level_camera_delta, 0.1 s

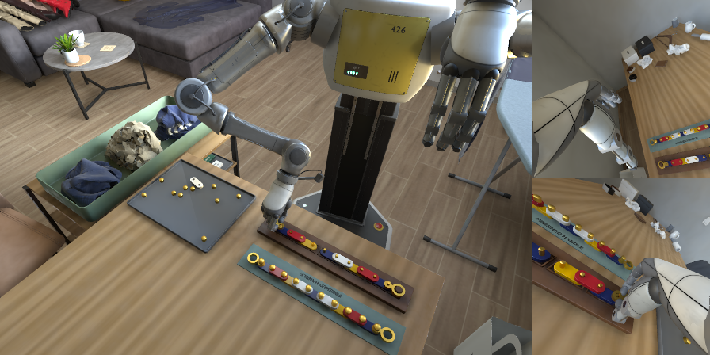R 31 827 622, 0 100 0, -59 0 -81, 0, tips 18 41 122, 18 65 123, 7 48 68, -11 46 60. L 253 281 411, 0 100 0, 37 0 93, 104, tips 9 10 133, 25 -112 135, 6 -113 135, -11 -113 131. Base. Camera 863, -1 71 71, 100 1 0

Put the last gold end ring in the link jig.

R499506500500500500499t501514494i503486494m500500500r500499501 L500500500 B500500500
